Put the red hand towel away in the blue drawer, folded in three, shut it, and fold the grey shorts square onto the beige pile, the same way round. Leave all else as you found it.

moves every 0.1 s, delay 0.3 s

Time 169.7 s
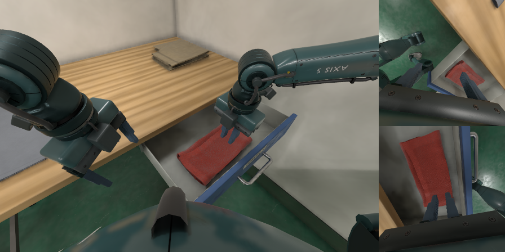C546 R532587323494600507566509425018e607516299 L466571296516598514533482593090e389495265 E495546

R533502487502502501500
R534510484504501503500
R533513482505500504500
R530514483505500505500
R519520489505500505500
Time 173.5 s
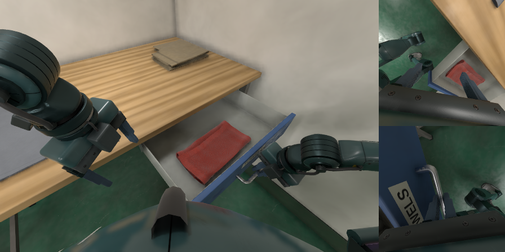C546 R556617315475592530559539430012e631538269 L466571296516598514533482593090e389495265 E495546

R486500517505501504500
R484500519505501504500
R482500522505501504500
R480500524505500505500
R480500524505500505500
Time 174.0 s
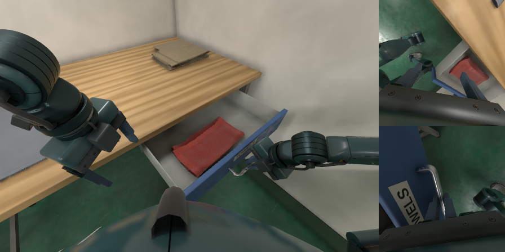C546 R550617322471589535557546432012e629539275 L466571296516598514533482593090e389495265 E495546

R481500524505500504500
R481500524505501504500
R481500524504501504500
R481500524504501503500
R481500523504500503500
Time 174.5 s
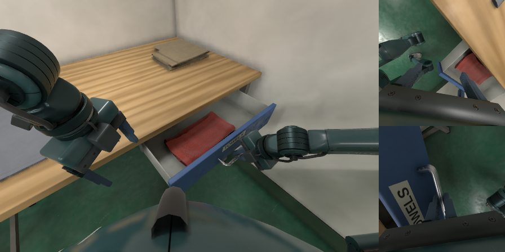C546 R542617332466585541555553435012e623540284 L466571296516598514533482593090e389495265 E495546

R482500523504500503500
R482500523503500503500
R481500524503501503500e486502517
R481500524504501503500
R482500523504500503500
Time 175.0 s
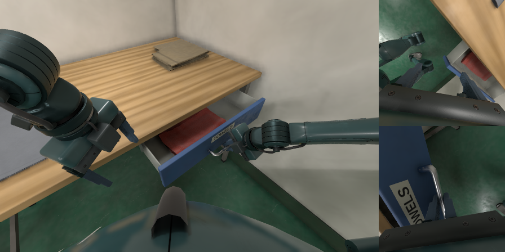C546 R534617341463581545553558438012e617543292 L466571296516598514533482593090e389495265 E495546

R482500523503500503500
R482500523503500503500
R482500524503500503500
R483500523503501503500e484504513
R486500519503501503500e487504510
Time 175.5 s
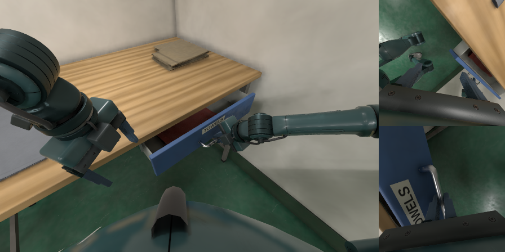C546 R525617352460578548550562440012e610544299 L466570296516598514533482593090e389495265 E495546

R489500514e491502507
R492501512
R491501512502501502500
R491501512
R492501512
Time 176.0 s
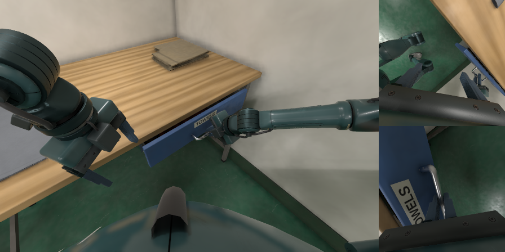C546 R519617358458576550549565442012e605545304 L466571296516598514533482593090e389495265 E495546

R493501510
R494501509
R495501508
R495501508
hold
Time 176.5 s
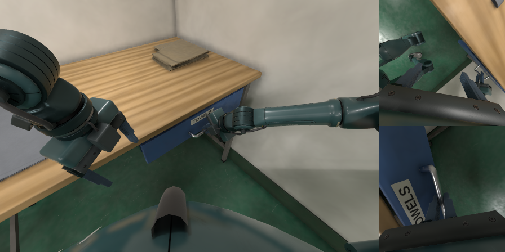C546 R517617361458575550548566442012e602545305 L466571296516598514533482593090e389495265 E495546

hold
R498501504
R500500502501501501513
R501500501
R501498499
R503495496
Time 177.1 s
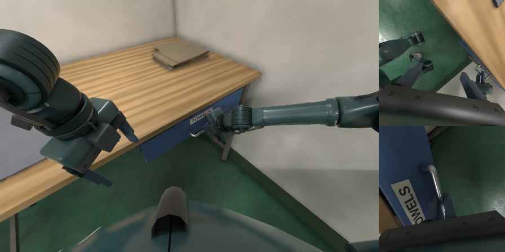C546 R517617362457575551548566443016e602546305 L466571296516598514533482593090e389495265 E495546

R505492495
R508487491
R510482488e515486490
R511480486
R511481487
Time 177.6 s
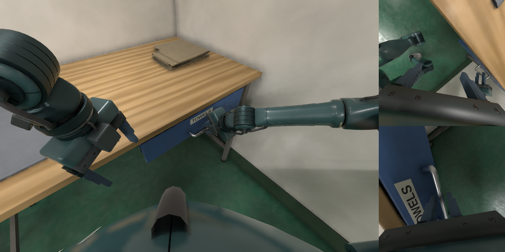C546 R519613359457574551547567443025e606544303 L466571296516598514533482593090e389495265 E495546

R507488492
R502496497
hold
hold
hold
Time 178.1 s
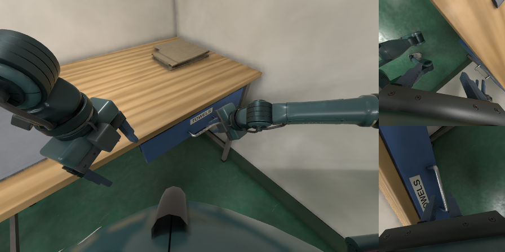C546 R523606354457574552547567443025e612540298 L466571296516598514533482593090e389495265 E495546

R500496500e499494501 L500496500e500495499
R500488500e500487501 L500488500e500488499
R499480500e500481500 L500480500e500482499
R500476500e501478499 L500475500e499479498
R500476500e501478499 L500476500e499479499
R500478500e500479500 L500479500e500479500
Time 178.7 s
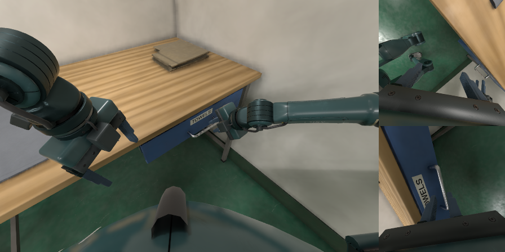C546 R523605354457574552547567443025e612539298 L466570296516598514533482593090e389495265 E495546

R500480500e500480500 L500480500e500480500
R500482500e500481500 L500481500e500481500
R500482500e500481500 L500482500e500481500
R500482500e500481500 L500482500e500481500
R500485500e500483500 L500485500e500482502
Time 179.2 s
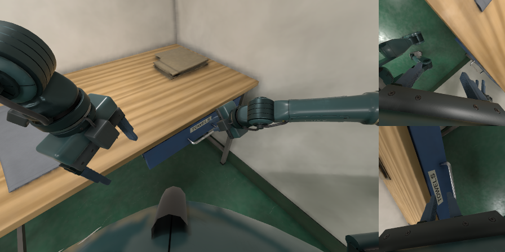C546 R523604354457574551547567443025e612537298 L466569296516598514533482593090e389493264 E495546

R500492500e499489501 Le500487503
L500499500
R500501500 L500500500
hold
hold
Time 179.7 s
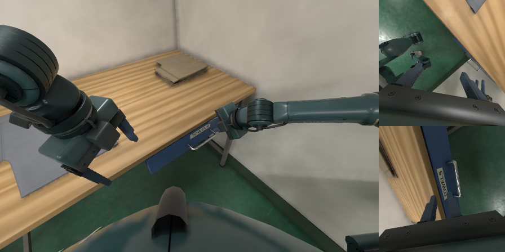C546 R523606354457574551547567443025e611539298 L466571296516598514533482593090e390495265 E495546

R503493505500498495503 L506501504501507501496
R507487510501497491504 L512502507503514502491
R508484512501498489500 L515503509504517503500
R508484512500498489500 L515503509504517503496
R507484512500497489500 L514504508504517503500
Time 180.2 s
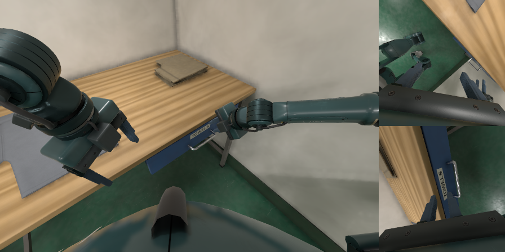C546 R524603356461577551553564444029e610536299 L468571297515598514543481588081e392494268 E495546

R508485512501497489503 L514504508505517503496
R508485512501498489500e489481506 L514503509505517503500
R508484512500498489500e488480506 L514503509504517503496
R507484512500498489500e488485506 L514503509504517503500
R508485512501498488503 L515503508504517502496
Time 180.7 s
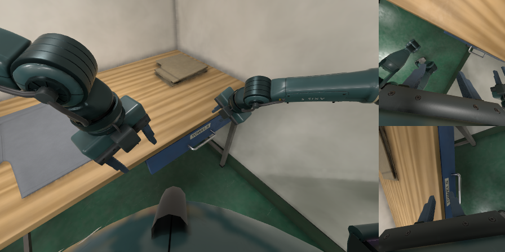C546 R528595362474582551566554448032e606527302 L476573301514598517567478571073e400493277 E495546

R508484512501497489500 L515503508504517502500
R507485512500497489500 L514504509504517503496
R505489516501498489500 L514504509504517503500e515499510
R503494520501498489503 L514503509504517503497e514499509
R503496523501497489500 L514503508505517503500
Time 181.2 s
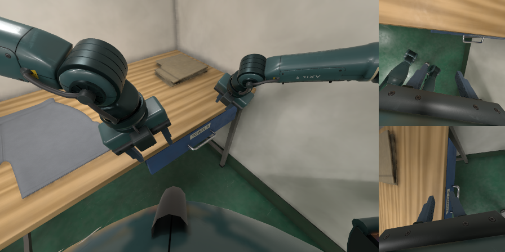C546 R533586369491586551579537452035e600520305 L484575307514597520589478541061e407494284 E495546

R503496523501497489500 L514504508504517503496
R503496522501498489500 L514503509504517503500
R502496522501498489503 L514503509504517503497
R502497523500497489500 L514503508504517503500
R503497523500497489500 L514503508504516502496
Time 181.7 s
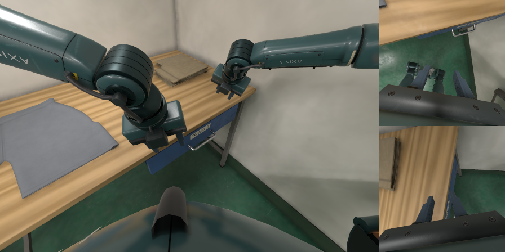C546 R534584380505585552587522456038e590518310 L491577311515596522598482512054e415496289 E495546

R503496522501498489500 L514504508504517502500
R502495522502498489503 L515503509505517503497
R502495523501497488500 L515503509505517503500
R503496521501497489500 L513503508504515503500
R502498513 L508502505502509501500
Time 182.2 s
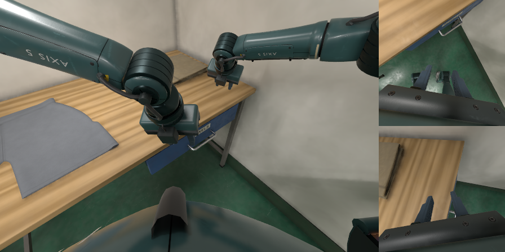C546 R535582392520582553591504460044e577519315 L499579315517595525597488479044e421498294 E495546

R501499504500500498500
L500500500500501500500
hold
hold
hold
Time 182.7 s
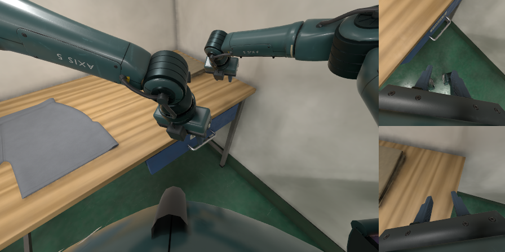C546 R536581399528579555592493463044e571520316 L503580318519595526592492462044e424500296 E495546

B502502505
B504505513
B507509522
B510514531
B513518539
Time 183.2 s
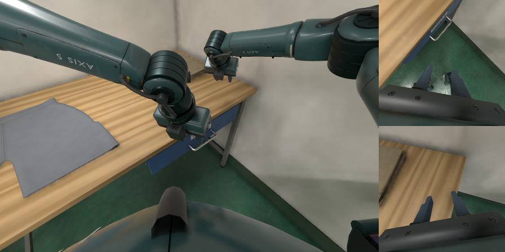C546 R536581399528579555592493462044e572520315 L503580318518595526592493462044e425500296 E495546

B515521547
B517524555
B519527562
B520530567
B521532571
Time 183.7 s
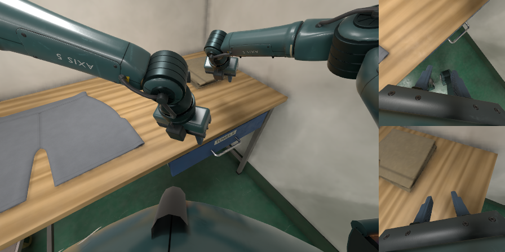C546 R536581399528579555592493462044e570520316 L503580318518595526592493462044e424500295 E495546

B522534575
B523535579
B524536581
B524537582
B524537581
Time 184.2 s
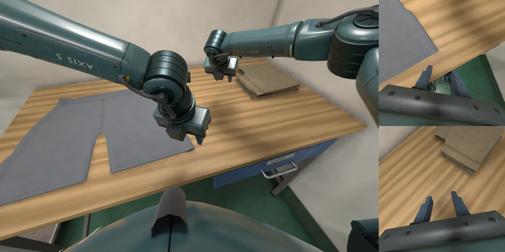C546 R536581399528579555592493462044e571520316 L503580318518595526592493462044e424500295 E495546

B524536580
B523535578
B522533575
B521531571
R500499500 B520529566
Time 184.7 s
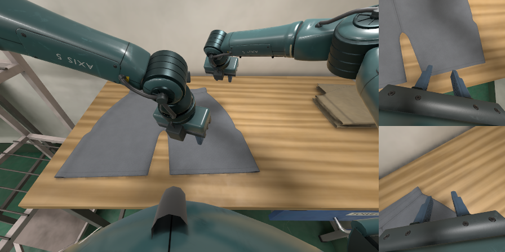C546 R536581399529579554592493462044e571520316 L503580318518595526592492462044e424500295 E495546

B518527560
B516524553
B514520546
B512516538
B510512529
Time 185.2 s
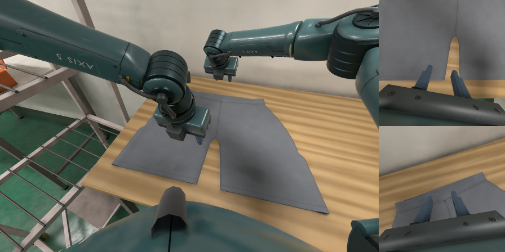C546 R536581399529579555592492462044e573520314 L503580318519595526592492462044e426500296 E495546

B507509520
B503505511
hold
hold
hold
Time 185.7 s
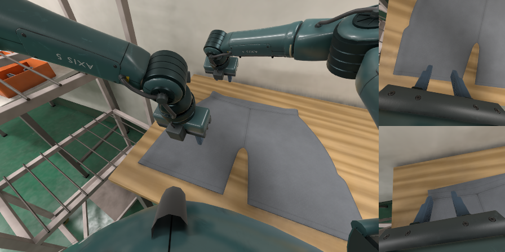C546 R536581399529579555592492462044e571520316 L503580318519595526592492462044e424500295 E495546

hold
hold
hold
R498509504 L485509503
R495517509501500500500 L469519505499500500500
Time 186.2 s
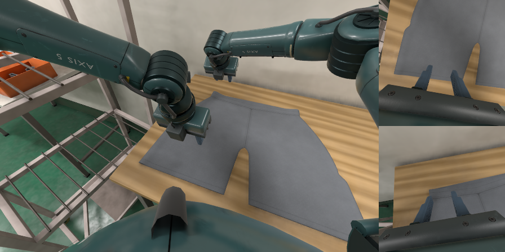C546 R536581399528579555592493462044e571520316 L503580318518595526592493462044e424500296 E495546

R493522511501500499500 L462523506
R493521511502500499503 L464522507499500501500
R494520510 L464521507
R494520511 L464522506499500501500e474512491
R493521511501501500500 L464522506498501501500e475511490
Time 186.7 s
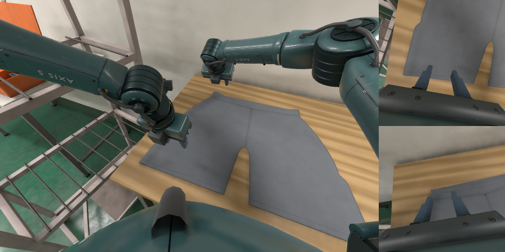C546 R533590404529577556592493462047e565526318 L487589321518595525592493462044e412506294 E495546

R494520510 L466521506e477512490
R495519508501500500500 L474520504
R496517506 L484518502
R497517505 L489517502e491516499
R497516505 L491516502e490520499
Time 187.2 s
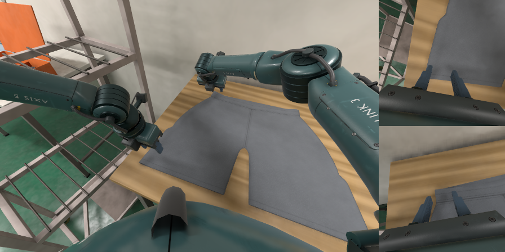C546 R531600409530577557592493461047e556536319 L471600324517596523592493461044e399513289 E495546

R497513503 L494513501e494517500
R499509501 L498510500e498507501
R501508500 L500508500e501504502
R501507500 L501507500
R500504500 L500505500
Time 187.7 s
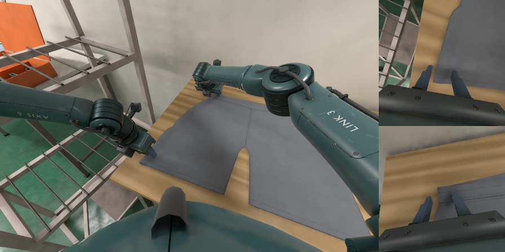C546 R529607411530577557592493461047e551543318 L467608325517596523592493461044e396520288 E495546

hold
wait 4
R500501499
hold
hold
R501502500 L500502500
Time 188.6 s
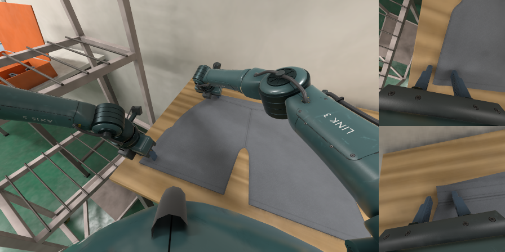C546 R529609411530577557592493461047e550544318 L467610325517596523592493461044e396521289 E495546

R501504500 L500503500
hold
hold
hold
hold
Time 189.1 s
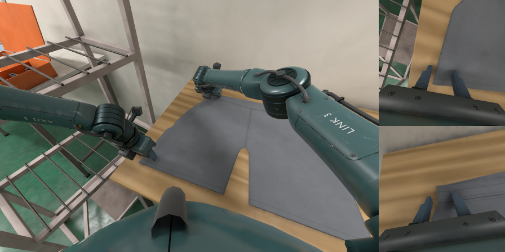C546 R529609411529576558592494461047e550544319 L467610325517596523592493461044e396521289 E495546

R503503499500500499489 L502501499500500500492
R505502498500500499481 L504501499500500500484
R507502497 L505501498
R507502497499500500484 L505501498500500500490
R504502498 L504501498500500500490
R503502499499500500490 L504501498499500500490
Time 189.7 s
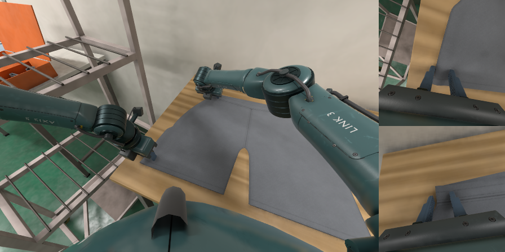C546 R531610410530576558592493461028e553543319 L468610324517596523592494461029e397522290 E495546

R505502498 L504501498
R504502498500500500495 L504501499500500500494
R504502498 L505501498
R504503499 L504501498
L503501499
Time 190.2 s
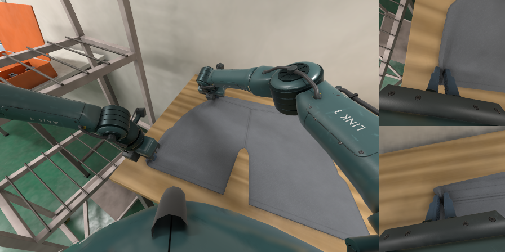C546 R533609409530576558592493462005e556542319 L470610323517596523592493461005e398522291 E495546

hold
R502503500
hold
hold
hold
hold
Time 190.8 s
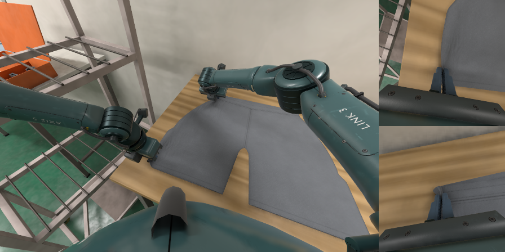C546 R534609409530576558592493462005e557541319 L472610323517596523592493461005e399522292 E495546

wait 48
R502499500 L501494500
R503496500500501501500 L502486501
R503491500 L503479502501501500495
R503488500 L504475501e502484496
R503488500500501501500 L506473501501500501500
R504489500 L507473500
R506487500 L510469500501501501500
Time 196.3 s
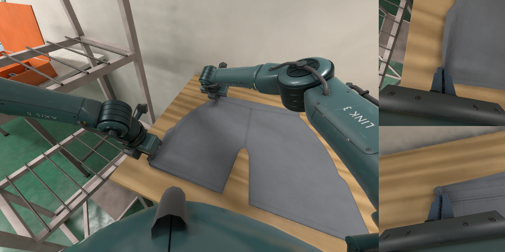C546 R535607408530576557592494461005e559539319 L472603323517596523592494461003e399517290 E495546

R507485500501501501500 L513464499
R507484499 L516463498501501500500
R508484499500501501500 L518464498501501500500e512479498
R507485499500501501500 L519465497501501501500e515478498
R508485499501501501500 L520466497501502501500e516480499
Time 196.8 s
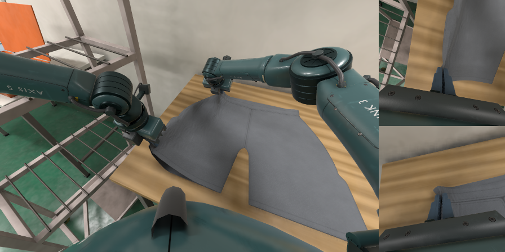C546 R538599408529576558591496459005e564534319 L479584322516595525591496459003e402508289 E495546

R508486499501501501500 L522467496501502501500e516482499
R507485500 L523468495502501500500
R507486499500501501500 L525470494
R507485499500502501500 L526471494501501501500
R508488499 L524476495501501501500
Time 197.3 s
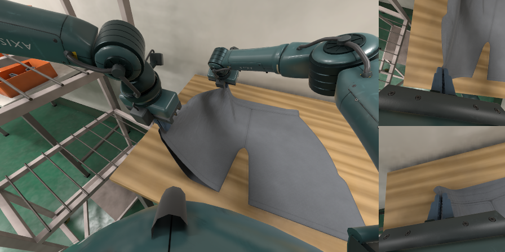C546 R542591408529576558591498458005e569528318 L489568321515595527590498457003e411497288 E495546

R507490499501501501500 L521481495501501500500
R506490499 L520483495501501500500
R506491499 L519485494
R504495499 L513491497
hold
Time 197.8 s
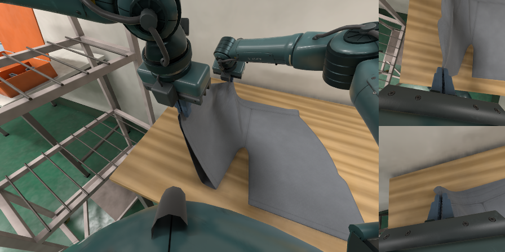C546 R546584407529577558590500456005e574525317 L503554317515595529590500456003e422491288 E495546

hold
L499500500
hold
hold
hold
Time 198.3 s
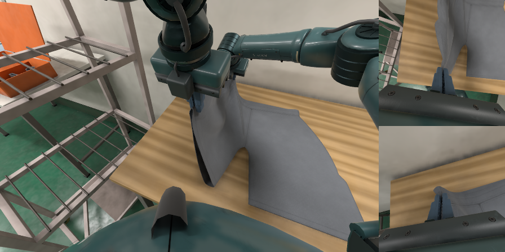C546 R547583407529577558590500456005e575524316 L506551316515595529590500456003e425489288 E495546

hold
hold
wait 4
B499498500
B496494501
B492487503
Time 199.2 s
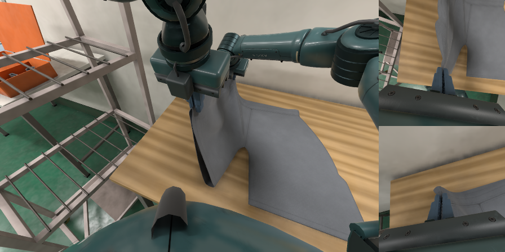C546 R547583407529577558590500456005e575524316 L506551316515595529590500456003e425489288 E495546

B488480505
L501500499501500501500 B484474507
B482471508
B480468508
B479466508
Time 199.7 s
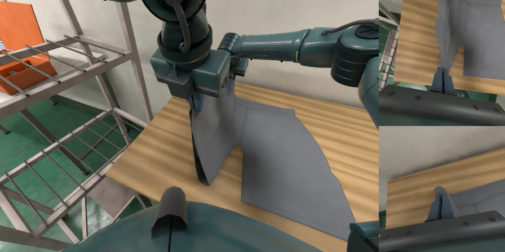C546 R547583407529577558590500456005e575524316 L506551316514595529590500456003e425489288 E495546

B479465509
B480467509
B482470508
B484475506
B487480505
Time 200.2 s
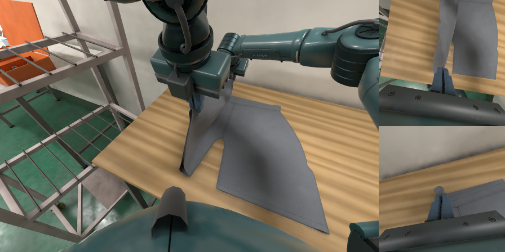C546 R547583407529577558590500456005e574524316 L506551316514595529590501456003e425489288 E495546

B491486503
B495492502
hold
hold
B500499500
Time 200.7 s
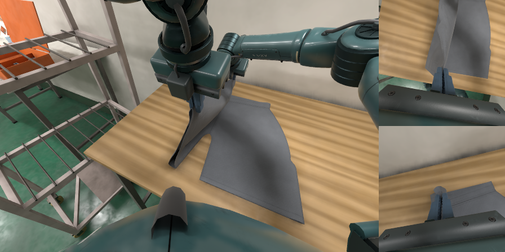C546 R547583407529577558590500456005e574524316 L506551316514595529590501456003e425489288 E495546

B499497501
B498496501
B497495501
B496495501
B496494502
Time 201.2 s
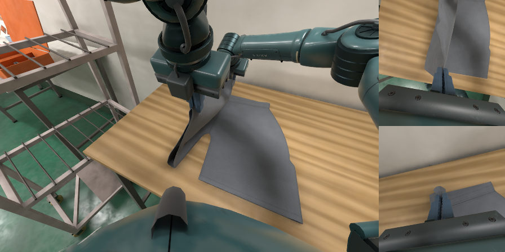C546 R547583407529577558590500456005e574524316 L506551316514595529590501456003e425489288 E495546

B496493502
B496493502
B495493502
B495492502
B495491502
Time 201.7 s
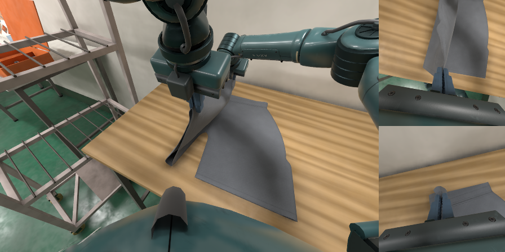C546 R547583407529577558590500456005e575524316 L506551316514595529590501456003e425489288 E495546

B495491502
B494491502
B494491502
B494491502
B494491502
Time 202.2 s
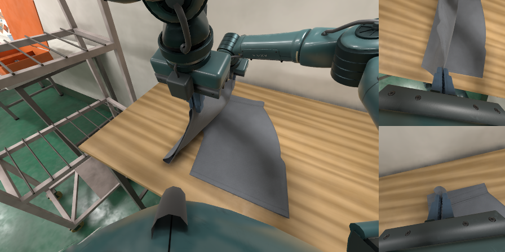C546 R547583407529577558590500456005e574524316 L506551316514595529590501456003e424489289 E495546

B495491503
B495491503
B495492502
B495492502
B495492502
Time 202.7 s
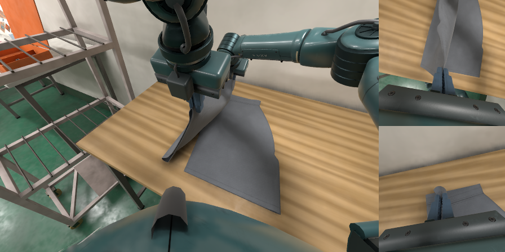C546 R547583407529577558590500456005e575524316 L506551316514595529590501456003e425489288 E495546

B495493502
B496494501
B497494501
B497495501
B497496501
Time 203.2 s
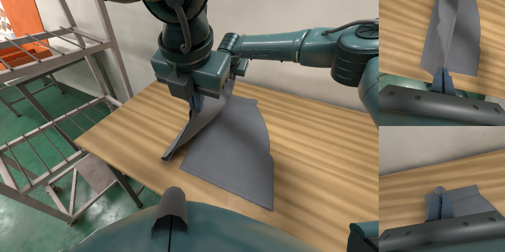C546 R547583407529576558590500456005e575524316 L506551316514595529590501456003e425489288 E495546

B498497501
B499497501
hold
hold
B499500500
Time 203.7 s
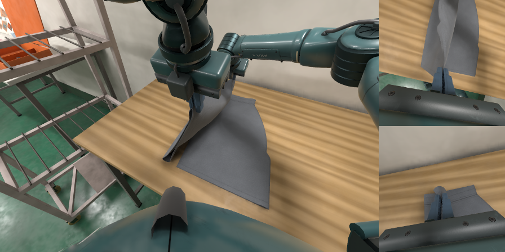C546 R547583407529576558590500456005e575524316 L506551316514595529590501456003e425489288 E495546

hold
B499499500
hold
B499498501
hold
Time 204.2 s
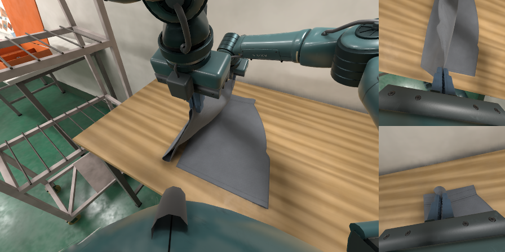C546 R547583407529576558590500456005e575524316 L506551316514595529590501456003e425489288 E495546

B499498500
B499498500
B498497501
B498497501
B498497501
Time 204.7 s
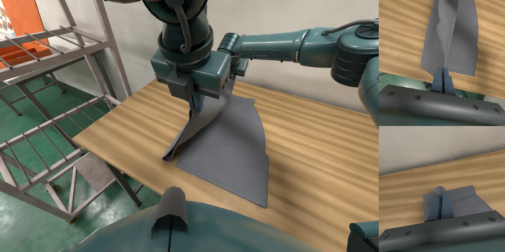C546 R547583407529577558590500456005e575524316 L506551316514595529590501456003e425489288 E495546

B498497501
B498496501
B498496501
B497496501
B497496501
